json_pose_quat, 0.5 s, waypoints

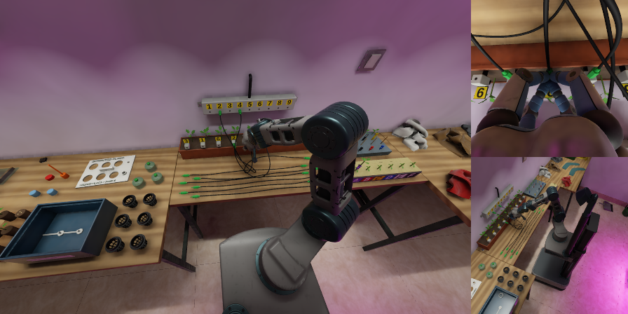R 603 -13 127, 61 -6 -79, 63 64 44, 0, tips 0 -13 158, 14 0 159, 0 6 155, -10 0 157. Base. Head -8 50. Camera 14 152 726, 64 -9 -76, -14 -99 0
{"arm": {"position": [0.603, -0.013, 0.127], "rotation": [0.306, 0.407, 0.853, 0.111], "gripper": 0.000, "thumb": [0.000, -0.013, 0.158], "index": [0.014, 0.000, 0.159], "middle": [0.000, 0.006, 0.155], "ring": [-0.010, 0.000, 0.157]}, "base": [0.000, 0.000, 0.000], "head": [-0.141, 0.872]}

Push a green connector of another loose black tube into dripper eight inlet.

{"arm": {"position": [0.599, -0.013, 0.140], "rotation": [0.318, 0.407, 0.848, 0.117], "gripper": 0.030, "thumb": [0.000, -0.025, 0.158], "index": [0.025, 0.000, 0.158], "middle": [0.000, 0.023, 0.157], "ring": [-0.024, 0.000, 0.157]}}
